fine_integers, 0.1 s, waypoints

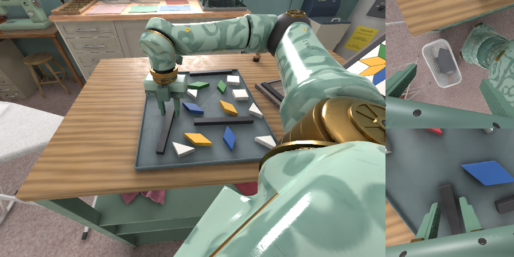R 445 -310 961, 0 -1 -100, -83 -56 1, 34. L 385 76 1161, 1 -1 -100, -97 -26 0, 110. Base. Head -50 48. Camera 142 -61 1310, 43 -51 -74, -77 -64 0
44453,-31041,96052,27688,-14708,7,3417,38469,7645,116061,24880,-19147,161,11000,0,0,0,-8728,8369

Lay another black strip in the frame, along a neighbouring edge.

44466,-31012,95935,27746,-14577,8,1617,38466,7630,116068,24960,-19085,31,11000,1,9,1,-8640,8376
